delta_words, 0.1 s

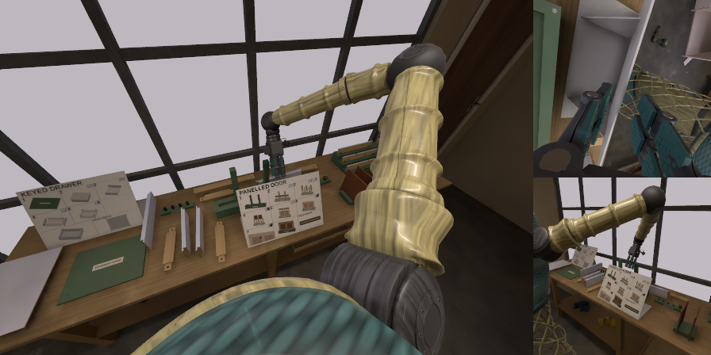R 55 553 622, 16 87 -47, 27 -50 -82, 36. Base. Head -39 43. Camera 1671, 0 68 73, 100 0 0

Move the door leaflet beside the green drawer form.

R right 1 down 2 near 1 tipaway 0
